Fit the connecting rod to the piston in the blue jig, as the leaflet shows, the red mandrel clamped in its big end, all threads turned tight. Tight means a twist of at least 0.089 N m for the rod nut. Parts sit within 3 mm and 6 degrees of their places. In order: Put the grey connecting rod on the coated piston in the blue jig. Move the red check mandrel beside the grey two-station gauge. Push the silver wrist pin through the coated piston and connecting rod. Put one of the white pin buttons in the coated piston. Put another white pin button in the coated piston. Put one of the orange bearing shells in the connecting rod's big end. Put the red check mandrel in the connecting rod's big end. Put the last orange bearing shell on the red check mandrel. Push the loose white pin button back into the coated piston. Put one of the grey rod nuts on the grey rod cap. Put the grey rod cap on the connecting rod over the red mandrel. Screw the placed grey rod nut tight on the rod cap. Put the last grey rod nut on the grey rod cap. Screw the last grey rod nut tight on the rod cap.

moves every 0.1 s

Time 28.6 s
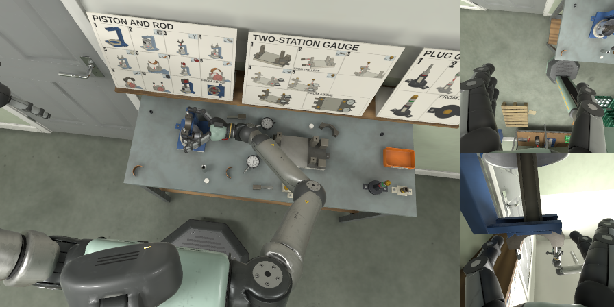C574 R465786353401498513487500401110t500434645i523597634m500562647r477599632e565742279 L360702333501600500599499487126t500576645i523426647m500426647r477426647e354626257

Rt500503500i500504497
Ri500504496
hold
Ri500503497
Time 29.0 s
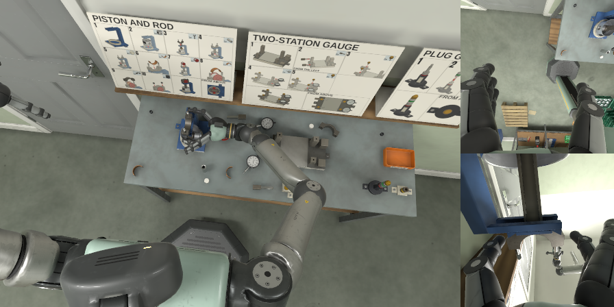C574 R465786353401498513487500401107t500437645i523600631m500562647r477603629e565742279 L360702333501600500599499487126t500576645i523426647m500426647r477426647e354626257

hold
hold
hold
R504499498
R511499497
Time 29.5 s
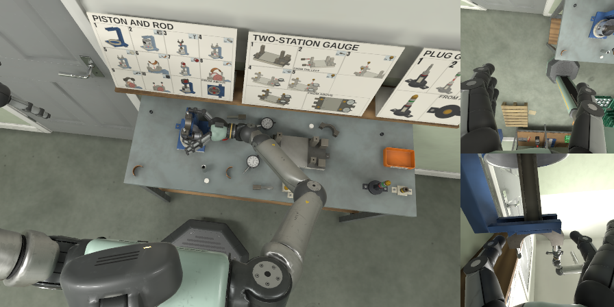C574 R466786353401498513487500401107t500437645i523602629m500562647r477603629e565742278 L359702334501600500599499487126t500576645i523426647m500426647r477426647e354626257

R519499496
R526499496
R527500496
R522499496
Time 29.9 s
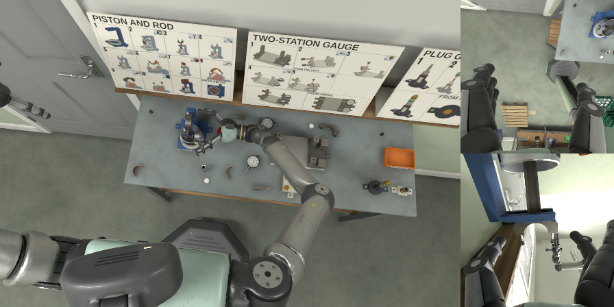C574 R477786352401498514487500401107t500437645i523602629m500562647r477603629e570741276 L360702333501600500599499487126t500576645i523426647m500426647r477426647e354626257

R514499497
R506499498
hold
hold
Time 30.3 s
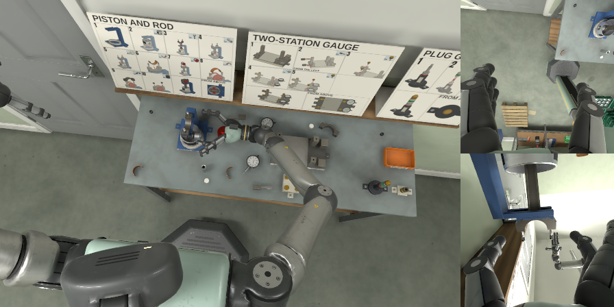C574 R479786351401498513487500401107t500437645i523602629m500562647r477603629e572740275 L360702333501600500599499487126t500576645i523426647m500426647r477426647e354626257

hold
R505501499499501495500t500501500m500499500
R511504500497502489500t500504500m500496500
R517506501496503483500t500508500m500492500
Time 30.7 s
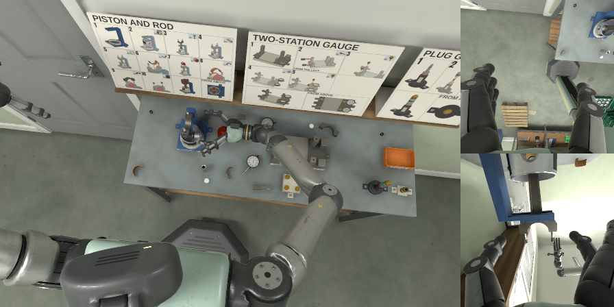C574 R481787352401507515485499401105t500438645i523602629m500561647r477603629e575737274 L360702334501600500599499487126t500576645i523426647m500426647r477426647e354626257

R521508501494504478500t500511500m500490500
R524509501493505475500m500489500
R524511501493506474500t500507500m500489500
R523511501494507474500t500505500m500489500
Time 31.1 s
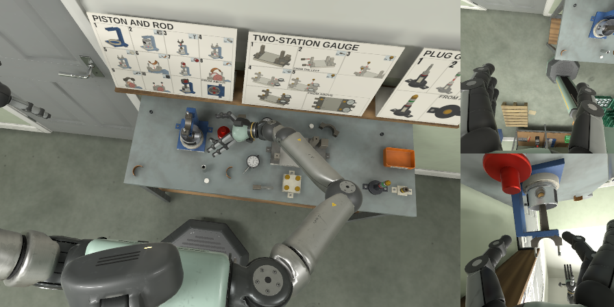C574 R492793353414546520475496403081t500448645i523602629m500547647r477603629e583723275 L360702333501600500599499487126t500576645i523426647m500426647r477426647e354626257

R523511501494507473500t500505500m500489500e504469510
R522511502493506474500t500507500m500488500e498470513
R521510502494506475500t500508500m500488500
R516508501495505480500t500509500m500494500
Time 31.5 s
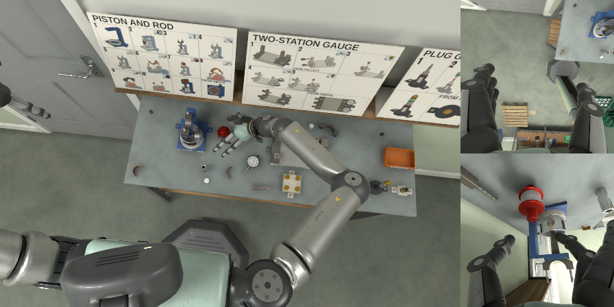C574 R503799354439576522465499406061t500455645i523602629m500534647r477603629e584711279 L360702333501600500599499487126t500576645i523426647m500426647r477426647e354626257

R511505501497504486500t500508500m500495500
R506503499498502493500t500508500m500496500
Rt500510500
Rt500503499m500495499
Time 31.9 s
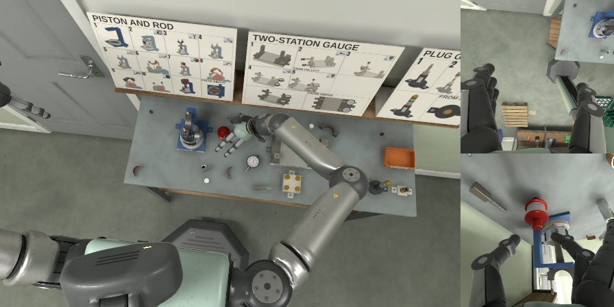C574 R505800354447582522462500407048t500464645i523602629m500530647r477603629e582708282 L360702333501600500599499487126t500576645i523426647m500426647r477426647e354626257

Rt500511498i500497503m500482495r500498502
Rt500502500i500501500m500500499r500500499
Rt500501500m500502501
Rt500501500m500509502
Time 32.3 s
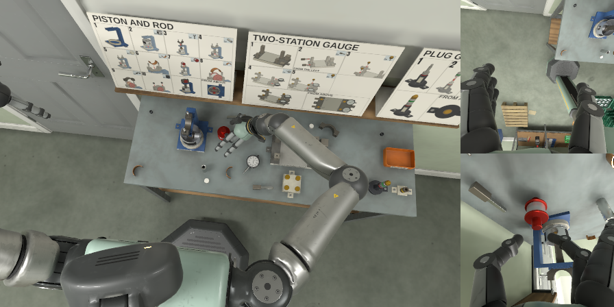C574 R505800354447582521462500407041t500468645i523602630m500526646r477600632e582708282 L360702333501600500599499487126t500576645i523426647m500426647r477426647e354626257

Rr500504496
Rt500502500r500504496
Ri500502498r500504496
R500500499
hold
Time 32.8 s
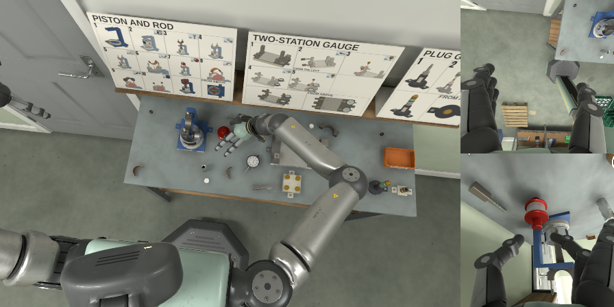C574 R505801354447582521462500407042t500469645i523601631m500529646r477599633e582708282 L360702333501600500599499487126t500576645i523426647m500426647r477426647e354626257

hold
Rr500504496
R499502499
R497507500500501499500
R495511501r500504496
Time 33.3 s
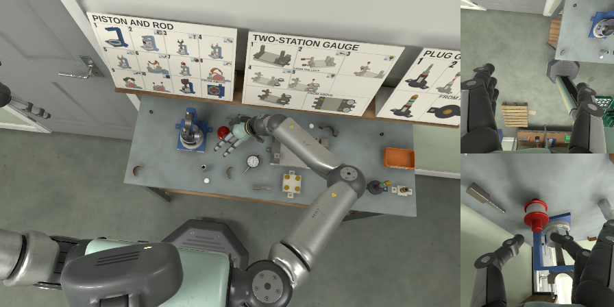C574 R504803354447582522462500408042t500469645i523601631m500529646r477598633e581709283 L360702333501600500599499487126t500576645i523426647m500426647r477426647e354626257

R494513502
R493514502
R493513501501500500500r500504496
R494511501
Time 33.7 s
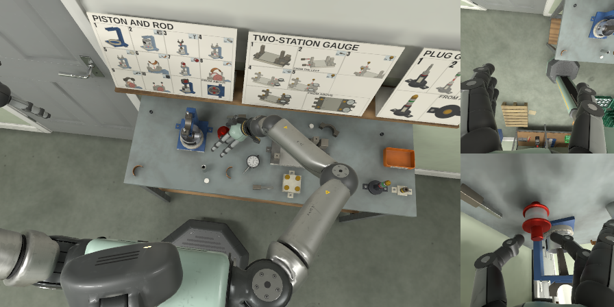C574 R501809355447582522462500408042t500469645i523601631m500529646r477598633e578713285 L360702334501600500599499487126t500576645i523426647m500426647r477426647e354626257

R494509501
R496506501
Rr500504496
R500500499
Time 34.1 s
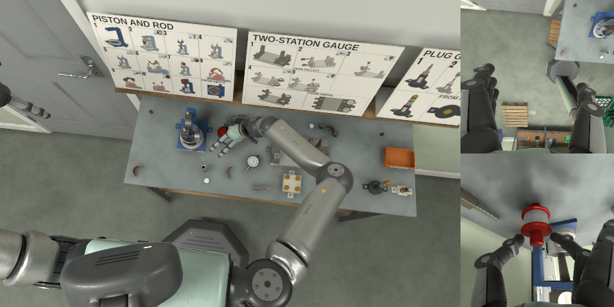C574 R499811356447582522462501408042t500469645i523601631m500529646r477598633e576715286 L360702333501600500599499487126t500576645i523426647m500426647r477426647e354626257

hold
Rr500506494
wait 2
Rt500503500i500502498m500497500r500504496
R501498499t500507500m500493500
R501498499500500501500t500510500m500490500
Rt500512500i500502498m500489500
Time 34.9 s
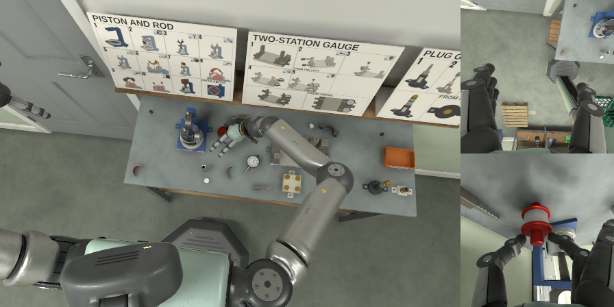C574 R499811356447582522462501408035t500473645i523601631m500525646r477599633e576715286 L360702333501600500599499487126t500576645i523426647m500426647r477426647e354626257

Rt500512500m500488500
Rt500503499i500502498m500496499r500504496
Rt500509496i500500499m500485493r500502498
Rt500517492i500497502m500473486r500499501
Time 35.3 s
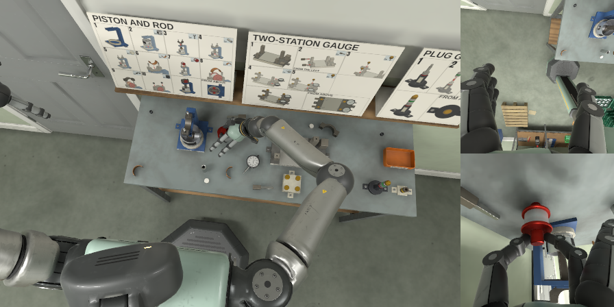C574 R499811356447582522462500408018t500481645i523599632m500517646r477598633e576715286 L360702333501600500599499487126t500576645i523426647m500426647r477426647e354626257

Rt500522490i500495504m500468483r500496503
Rt500521490i500495504r500495504
Rt500522490i500496503r500494504
Ri500497502r500494504
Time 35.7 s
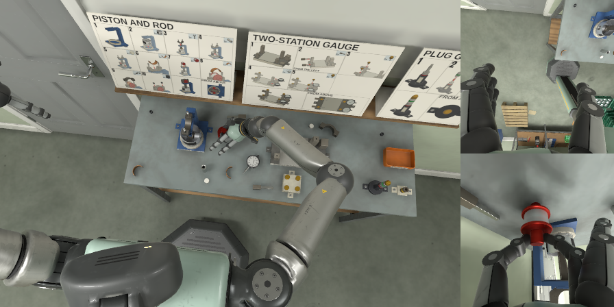C574 R499811356447582522462500408015t500482644i523592638m500515645r477593637e576715286 L360702334501600500599499487126t500576645i523426647m500426647r477426647e354626257

Rm500469483
Rr500495503
Ri500498501r500495503
R501498499
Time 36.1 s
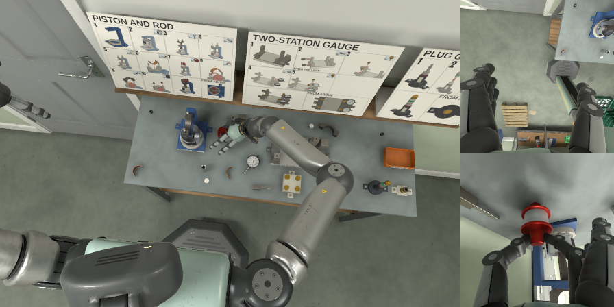C574 R499811356447582522462500408015t500482644i523589640m500515645r477587641e576715286 L360702334501600500599499487126t500576645i523426647m500426647r477426647e354626257

R501493499i500497502r500496502
R501487498i500496502
R504480498
R506475497i500498501r500497501
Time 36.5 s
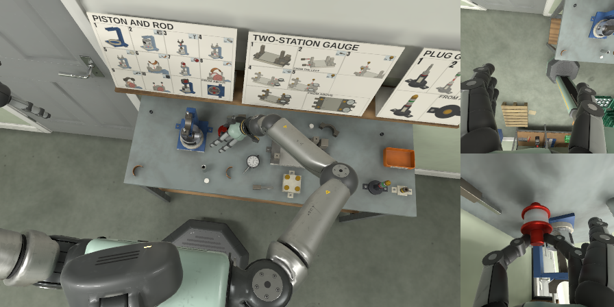C574 R500807356447582522462500408015t500482644i523584642m500515645r477583643e578713285 L360702334501600500599499487126t500576645i523426647m500426647r477426647e354626257

R507476497t500523489i500497501m500465481r500497501
R505483496t500524488m500464479r500497501
R503491497i500497501r500497501
Ri500496502
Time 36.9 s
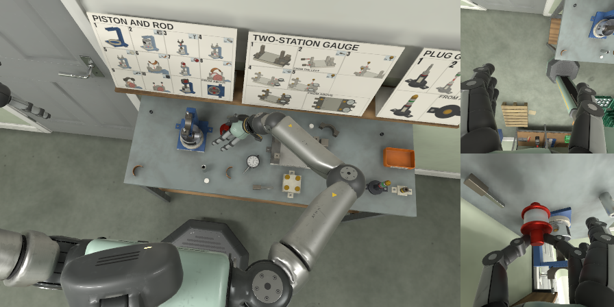C574 R502799355447582522462500408015t500482644i523581644m500515645r477579645e581709283 L360702333501600500599499487126t500576645i523426647m500426647r477426647e354626257

hold
hold
hold
R507496495
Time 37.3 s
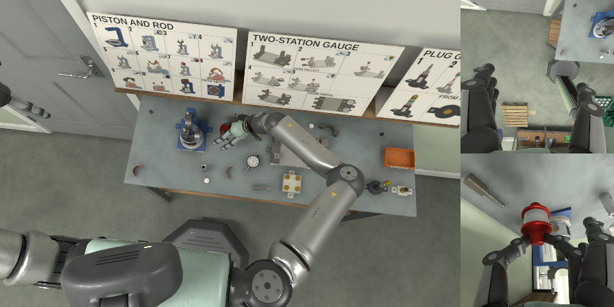C574 R502799355447582522462500408015t500482644i523578645m500515645r477578645e581709283 L360702334501600500599499487126t500576645i523426647m500426647r477426647e354626257

R516494491
R528490485500500500500e518488485
R538487478e525486476
R547485473
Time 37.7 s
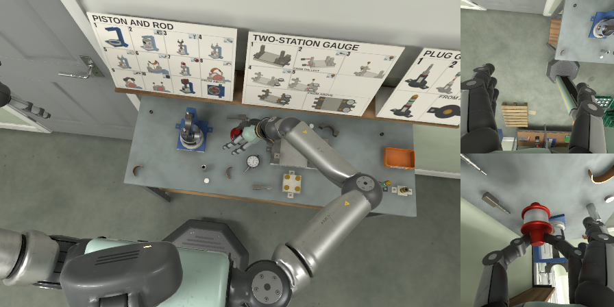C574 R515795347447582522462500408015t500483644i523578645m500515645r477578645e589705275 L360702334501600500599499487126t500576645i523426647m500426647r477426647e354626257

R551485471
R551484471
R552484470
R552485471
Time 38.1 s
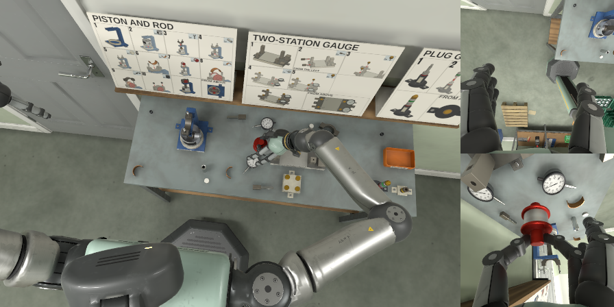C574 R538789335447582522462500408015t500483644i523578645m500515645r477578645e602700257 L360702333501600500599499487126t500576645i523426647m500426647r477426647e354626257

R553488470
R552495470
R553502470
R553510471
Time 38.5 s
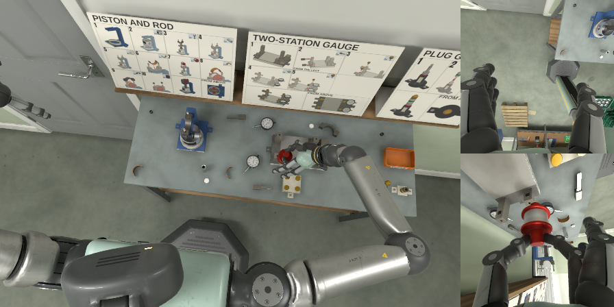C574 R558787324446582522462500408015t500483644i523578645m500515645r477578645e608698239 L360702333501600500599499487126t500576645i523426647m500426647r477426647e354626257

R551515471500500500500
R550518471
R549519471
R549519472
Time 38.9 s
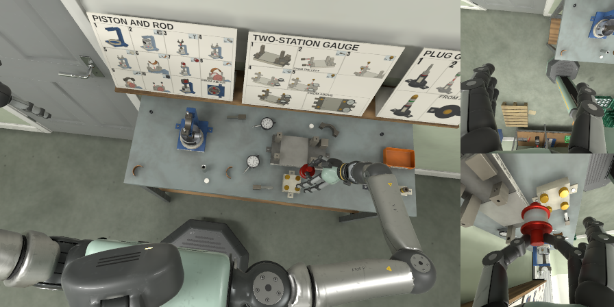C574 R583796309446581522462500408015t500483644i523578645m500515645r477578645e609698229 L360702333501600500599499487126t500576645i523426647m500426647r477426647e354626257

R549519472
R546518473
R539516477
R525517485
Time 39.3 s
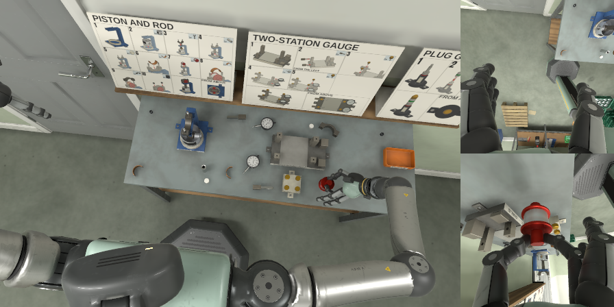C574 R600804299446581522462500408015t500483644i523578645m500515645r477578645e609700227 L360702333500600500599499487126t500576645i523426647m500426647r477426647e354626257

R510517493e500503511
R503513497
R500507500
R499505498
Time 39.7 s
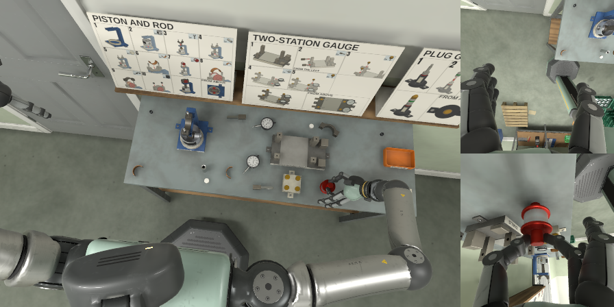C574 R603810298446581522462500408015t500483644i523578645m500515645r477578645e609701230 L360702334500600500599499487126t500576645i523426647m500426647r477426647e354626257

R499503499
R499501499
hold
hold
R499501499t500519492m500472486
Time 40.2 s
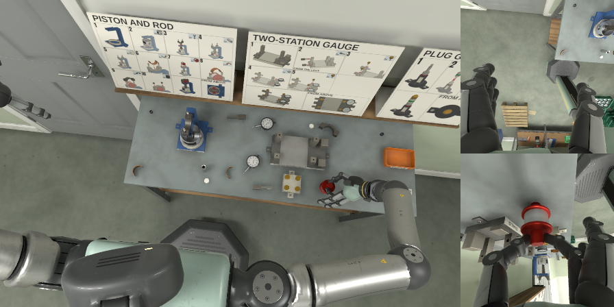C574 R603811298446581522461500408015t500483644i523578645m500515645r477578645e609701230 L360702333501600500599499487126t500576645i523426647m500426647r477426647e354626257

Rt500506498m500490497
Rt500499500m500500501
Rm500501500
Rt500499500
Rt500499500m500500499
Rt500497500m500502500
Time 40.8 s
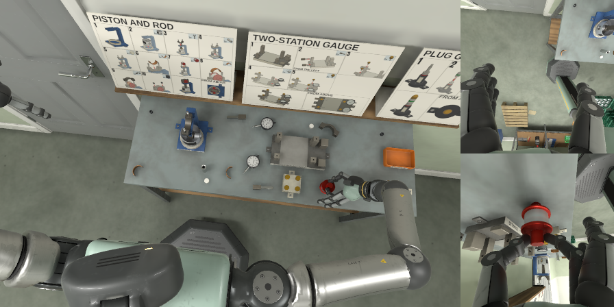C574 R603811298446581522462500408019t500481644i523578645m500518646r477578645e609701231 L360702333501600500599499487126t500576645i523426647m500426647r477426647e354626258

Rt500492500i500508496m500508500r500508496
Rt500486501i500514492m500513501r500514493
Rt500485501i500517489m500515501r500514492
Rt500487501i500516489m500514501r500513491
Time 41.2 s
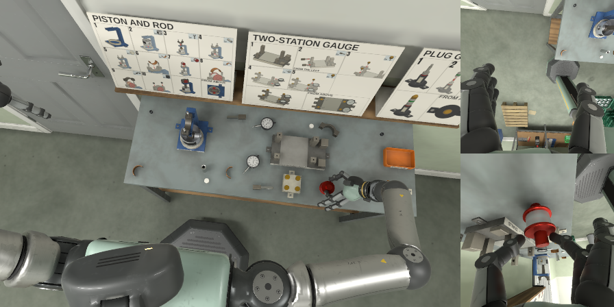C574 R603811298446581522461500408043t500469644i523592637m500529646r477590638e609701231 L360702333500600500599499487126t500576645i523426647m500426647r477426647e354626258

Rt500497501i500512491m500509500r500512491
Rt500502500i500508494m500500501
Rm500496500
Ri500502498m500494500r500503497
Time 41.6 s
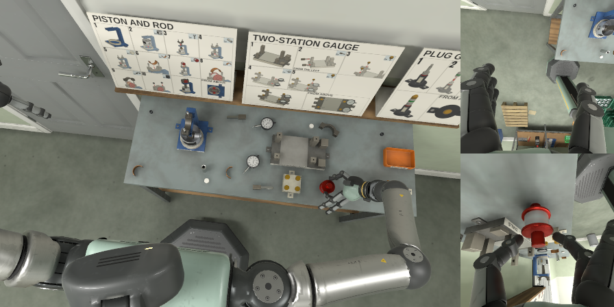C574 R603811298446581522462500408046t500468645i523602630m500532647r477601631e609701231 L360702333500600500599500487126t500576645i523426647m500426647r477426647e354626257

hold
Rm500498500
hold
R500498499r500501500
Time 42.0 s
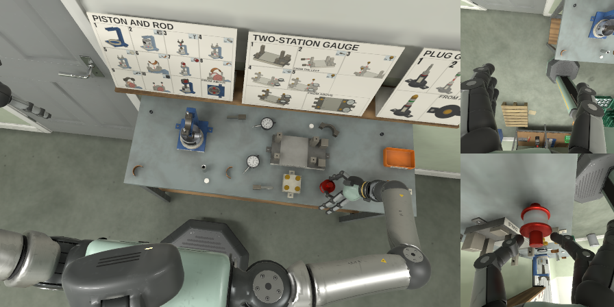C574 R603811298446581522462500408043t500469645i523602629m500529647r477602629e609701231 L360702333500600500599500487126t500576645i523426647m500426647r477426647e354626257

R500494498
R501489498
R503482498
R505476497
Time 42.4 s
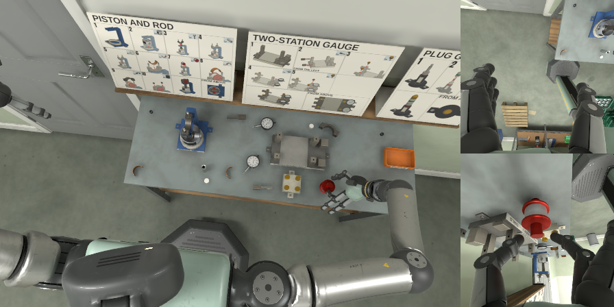C574 R604806297446581522461500408043t500469645i523602629m500529647r477603629e609700228 L360702333500600500599500487126t500576645i523426647m500426647r477426647e354626257

R506471496
R507467496
R506471496
R504478497
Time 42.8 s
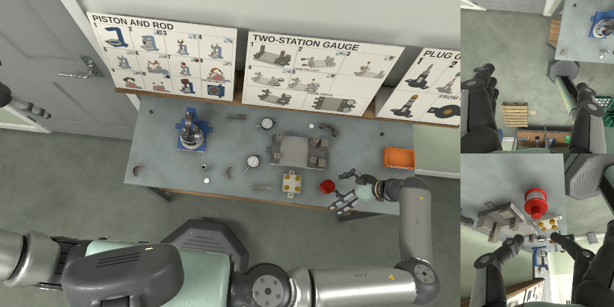C574 R607793296446581522461500408042t500469645i523602629m500529647r477603629e610697223 L360702333500600500599499487126t500576645i523426647m500426647r477426647e354626257

R502489498
hold
R499499500
hold
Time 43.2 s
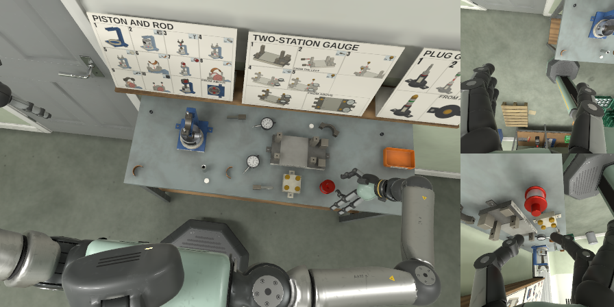C574 R608792296446581522462500408042t500469645i523602629m500529647r477603629e610696223 L360702334500600500599500487126t500576645i523426647m500426647r477426647e354626258

hold
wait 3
R499498500
hold
hold
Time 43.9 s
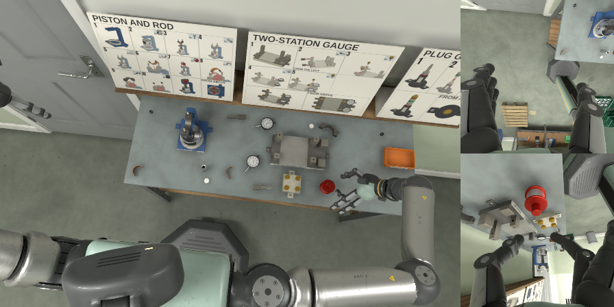C574 R608792296446581522462500408042t500469645i523602629m500529647r477603629e610696223 L360702333500600500599500487126t500576645i523426647m500426647r477426647e354626258

hold
Li500498499r500498499
Li500491496r500491496
Li500483491r500483491
Li500481489r500481489
Li500480487r500480487
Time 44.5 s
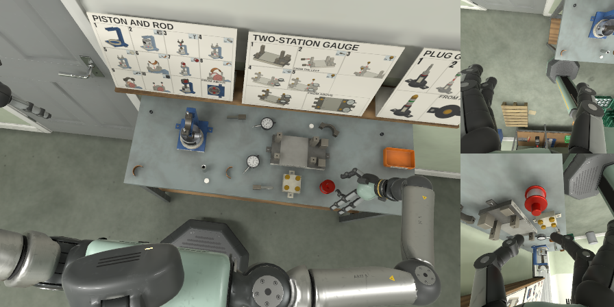C574 R608792296446581522462500408042t500469645i523602629m500529647r477603629e610696223 L360702333500600500599499487126t500576645i523412640m500426647r477412640e354626258

Li500485490r500485490
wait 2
Li500499499r500499499
Lt500496500m500504500
Lt500493500m500507500
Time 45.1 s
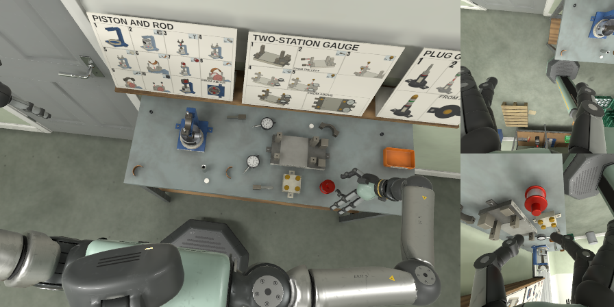C574 R608792296446581522462500408042t500469645i523602629m500529647r477603629e610696223 L360702333500600500599500487126t500574645i523399630m500428647r477399630e354626258

Lt500490500m500510500
Lt500489500m500510500
Lt500490500m500511500
Lt500492500m500511500
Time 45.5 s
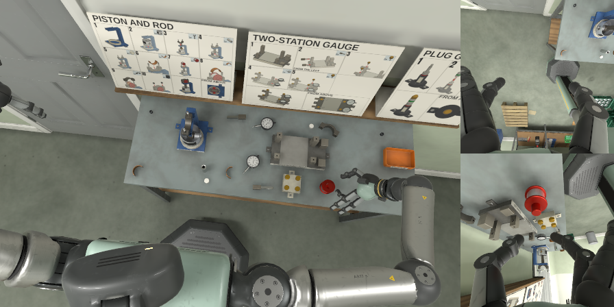C574 R608792296446581522462500408042t500469645i523602629m500529647r477603629e610696223 L360702333500600500599500487103t500562646i523399631m500441647r477399631e354626258

Lt500494500m500511500
Lt500495500m500511500
Lt500494499m500511500
Lt500493499m500511500
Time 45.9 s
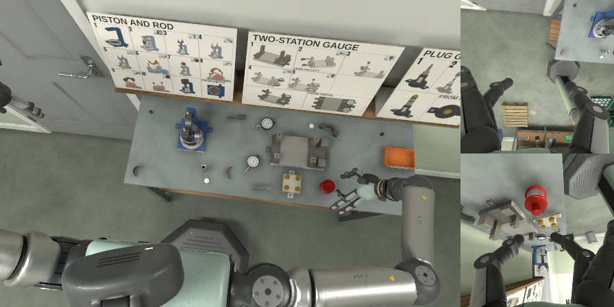C574 R608792296446581522462500408042t500469645i523602629m500529647r477603629e610696223 L360702333500600500599500487084t500555645i523399631m500454647r477399631e354626258

Lt500492499m500511500
Lt500491500m500512500
Lt500491500m500512500
Lt500491500m500505500
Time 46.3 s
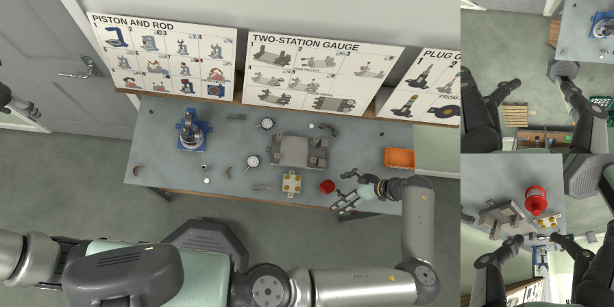C574 R608792296446581522462500408042t500469645i523602629m500529647r477603629e610696223 L360702333500600500599500487062t500547645i523399631m500467647r477399631e354626258

Lt500491500m500505500
Lt500491500
Lt500490500
Lt500493500
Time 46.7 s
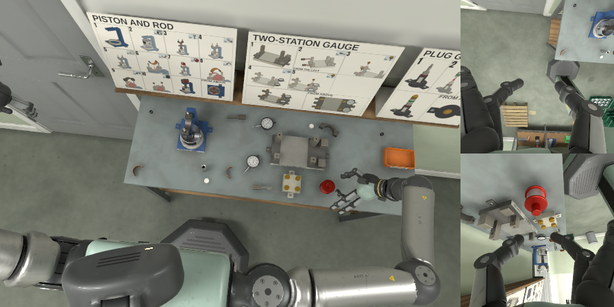C574 R608792296446581522462500408042t500469645i523602629m500529647r477603629e610696223 L360702333500600500599500487051t500538645i523399631m500470647r477399631e354626258

Lt500494499i500500499m500512497r500500499
Lt500499500i500499498m500501500r500499498
Lt500497500m500499500
Lt500497500i500498498r500498498
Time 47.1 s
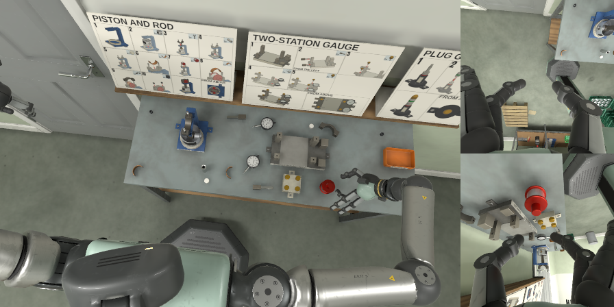C574 R608792296446581522462500408042t500469645i523602629m500529647r477603629e610696223 L360702333500600500599500487043t500534645i523402633m500474646r477402633e354626258

Li500498498r500498498
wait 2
Li500498498r500498498
hold
L498499498
L497499497i500496497r500496497
